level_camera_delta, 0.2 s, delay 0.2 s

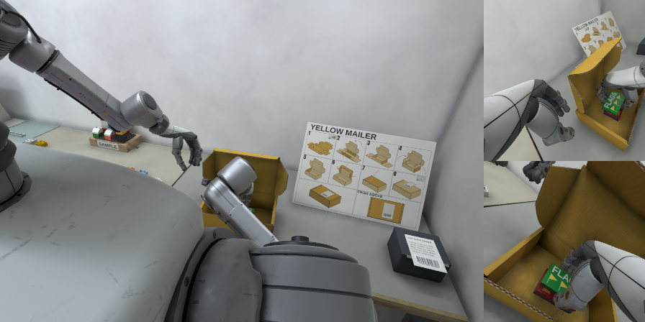R 18 588 697, 0 100 0, 20 0 98, 45, tips 13 19 134, 25 80 136, 7 80 135, -11 80 132. L -141 472 774, 21 95 -22, -66 -3 -75, 30, tips 15 -27 134, 25 -74 135, 7 -74 136, -11 -74 131. Base. Camera 1437, 3 50 86, 100 -6 0

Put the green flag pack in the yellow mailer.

R500500499500500500485t499515498i499492499m500496499r500497499 L529482536494482496499t500500500i500500500m500500500r500501500 B500500500
